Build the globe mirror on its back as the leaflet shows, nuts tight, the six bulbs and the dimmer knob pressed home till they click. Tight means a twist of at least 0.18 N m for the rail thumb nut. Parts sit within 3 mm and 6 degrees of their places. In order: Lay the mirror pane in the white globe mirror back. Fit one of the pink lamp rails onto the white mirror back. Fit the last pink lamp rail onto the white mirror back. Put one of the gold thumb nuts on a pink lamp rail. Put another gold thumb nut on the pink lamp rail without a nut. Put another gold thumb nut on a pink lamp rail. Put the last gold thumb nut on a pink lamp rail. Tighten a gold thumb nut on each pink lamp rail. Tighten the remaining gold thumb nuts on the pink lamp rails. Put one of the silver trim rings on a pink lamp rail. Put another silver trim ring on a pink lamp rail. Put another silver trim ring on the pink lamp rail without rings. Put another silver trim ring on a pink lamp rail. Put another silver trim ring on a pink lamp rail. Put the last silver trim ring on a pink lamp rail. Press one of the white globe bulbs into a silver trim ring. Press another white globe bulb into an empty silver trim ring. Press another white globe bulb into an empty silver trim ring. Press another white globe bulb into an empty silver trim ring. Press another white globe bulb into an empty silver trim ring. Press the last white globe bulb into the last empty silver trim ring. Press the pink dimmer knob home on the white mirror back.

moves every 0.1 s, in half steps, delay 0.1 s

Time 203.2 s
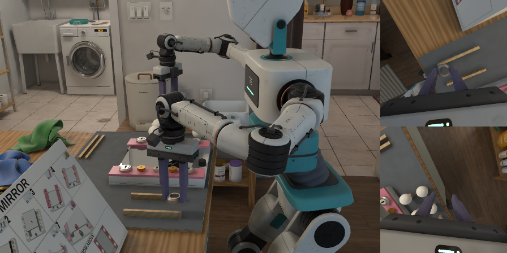C520 R474635676500600500563500578054e536581715 L485647511500600500410500543041e535589456

L467480601502576501500e420490563
L465482600502576501500e426486573
L466482598502572501500e432488574
Re500504500 L469484598502564501500e439488578
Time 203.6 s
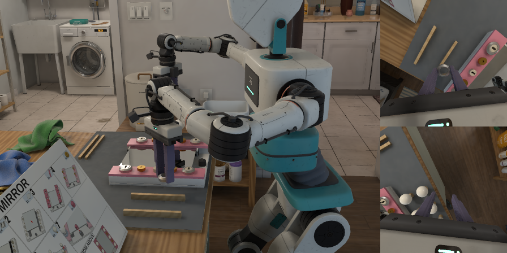C520 R474635676500600500563500578054e536581715 L477642533500600500448500586041e517587470

L471492590502540501500
L475500576501518503500
L484510548501506503500
L492520521
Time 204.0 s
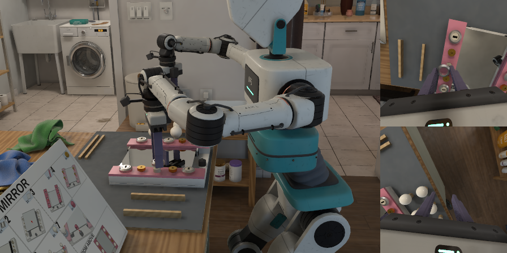C520 R474635676500600500563500578054e536581715 L471640552500600500479500598041e505585487

L497518505
L500510500
L501504498
L500502500
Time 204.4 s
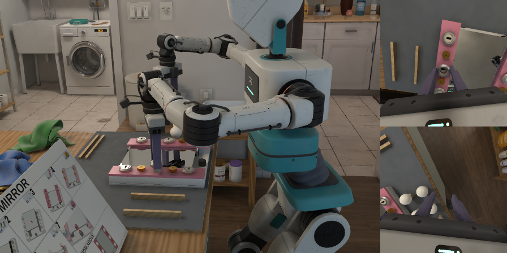C520 R474635676500600500563500578054e536581715 L470644555500600500479500598041e504587489

hold
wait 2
L500502500
L500504500
L500508500
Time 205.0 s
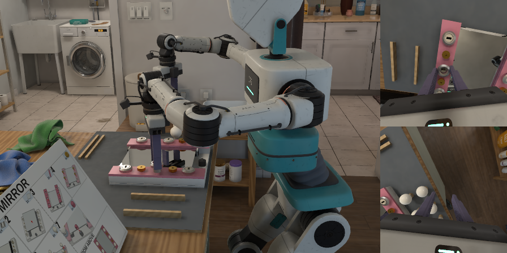C520 R474635676500600500563500578054e536581715 L470644555500600500479500598041e504587489

L500510500
L500510500
L500508500
L500508500
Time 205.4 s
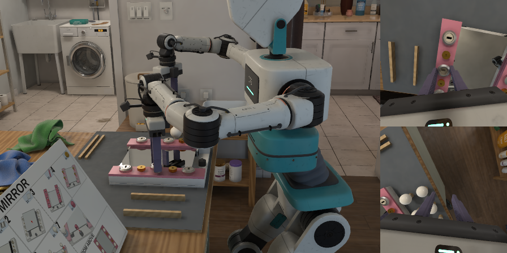C520 R474635676500600500563500578054e536581715 L470646555500600500479500598041e504588489

L500510500
L500510500
L501510498
hold
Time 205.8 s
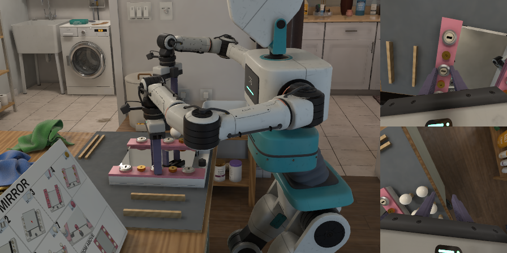C520 R474635676500600500563500578054e536581715 L470648555500600500479500598041e504589489

hold
hold
L500500500500500500513
hold
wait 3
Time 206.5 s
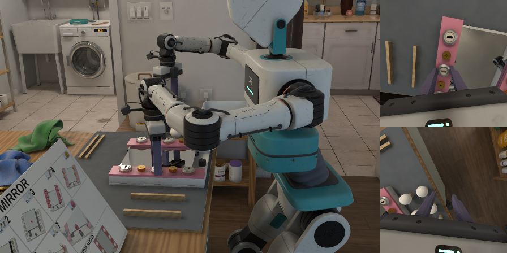C520 R474635676500600500563500578054e536581715 L470649555500600500479500598049e504590489

hold
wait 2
R505500484500500500508 L500488500
R507500465500496500500 L501474498
R512498435500486500500 L501464487
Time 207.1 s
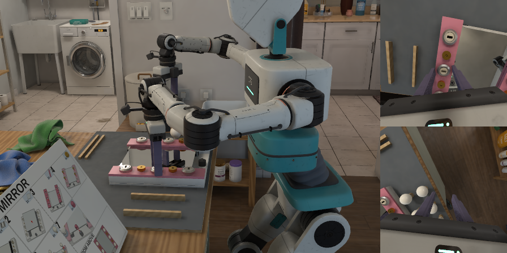C520 R474635674500600500563500578054e536581715 L470648555500600500479500598054e504589489

R518498409500478500500 L500462468
R521500392500474500500e452478475 L503470439
R522500390498474499500 L505480415
R520504396498480499500 L506486402
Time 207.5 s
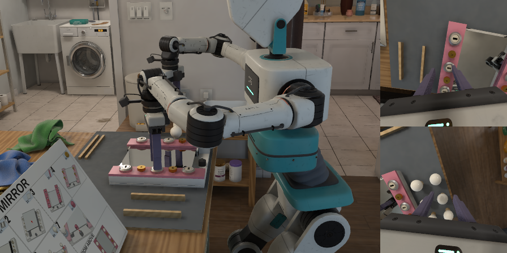C520 R478635656500600501551500586062e527578711 L470640548499600500479500598054e507586483

R518512409498486499500 L507490400e552492433
R513518438 L506492402
R506522469 L504490401
R502520489 L506490402
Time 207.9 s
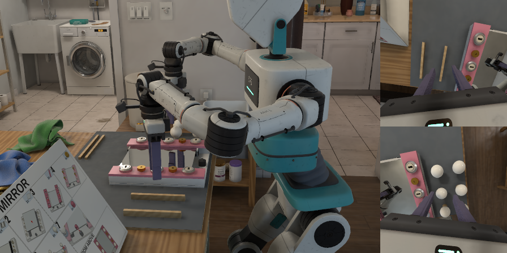C520 R481637637500600501541499591062e516576703 L471638526499600501479499598054e518585469

R498512499 L506490402
R499504502 L505490406
L504492417
L502494441
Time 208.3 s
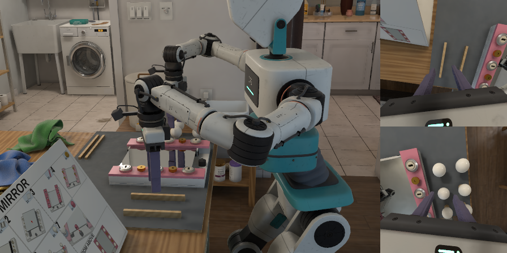C520 R482640636500600500541500591062e515577703 L473636504500600501479499598054e530586459

L500496463
L501498482
hold
hold
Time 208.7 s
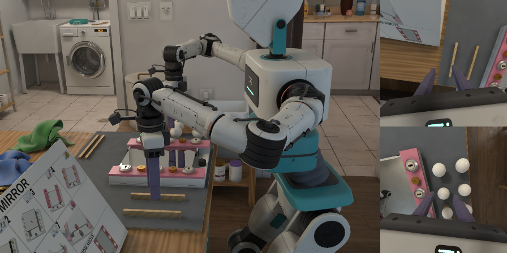C520 R482640636500600500541500591062e516577703 L473635495500600501479499598054e535586456

hold
R500516500
R501532498
R503544499
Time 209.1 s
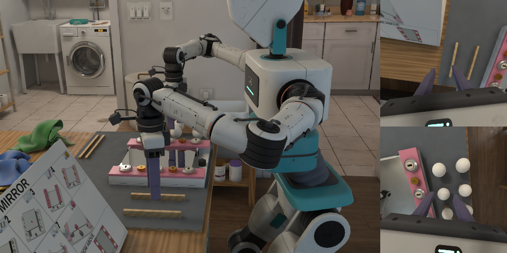C520 R482642636500600500541500591062e515577703 L473635495500600500479500598054e535586456

R502548501
R500538500e498508499
R500522500
hold
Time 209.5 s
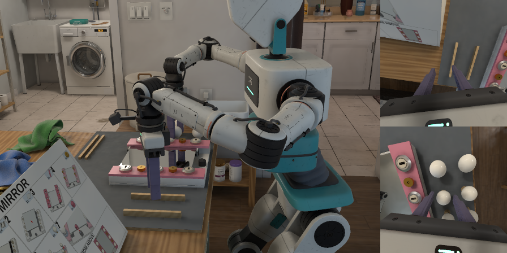C520 R482651636500600500541500591062e515580703 L473635495500600500479500598054e535586456

hold
hold
R500500500500500500472
hold
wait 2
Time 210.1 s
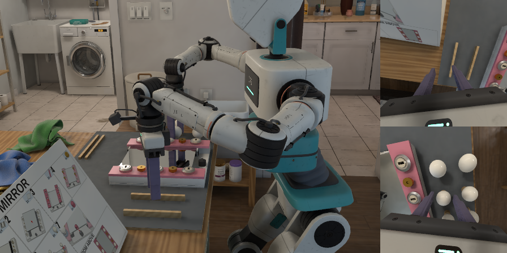C520 R482651636500600500541500591062e515580703 L473635495500600500479500598054e535586456

hold
hold
R500492500
R500478500
R498456496
